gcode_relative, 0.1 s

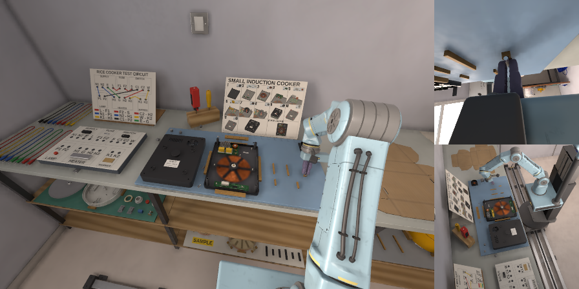R 536 -102 35, -43 -1 -90, 1 -100 0, 5. Base. Camera 23 198 599, 74 12 -67, 16 -99 0

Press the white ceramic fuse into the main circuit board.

G91 G1 X0.0 Y0.0 Z0.0 A0.0 B0.0 C0.0 S0.0
